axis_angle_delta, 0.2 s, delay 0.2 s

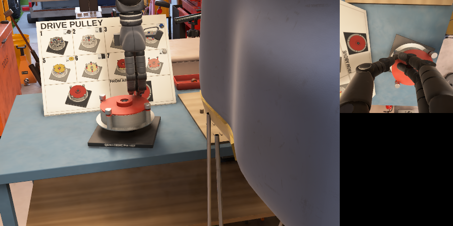R 647 183 120, 0 -1 -100, -99 12 0, 5, tips 0 -15 177, 15 13 178, -15 12 178. Camera -428 410 534, 87 -26 -42, -30 -95 -2

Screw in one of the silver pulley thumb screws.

position: -0.6 -0.3 -0.1; rotation: 0.01 0.01 1.00 47.1; gripper: 0.5; thumb: 0.0 0.1 -0.1; index: 0.0 0.0 0.0; middle: 0.0 0.0 0.0
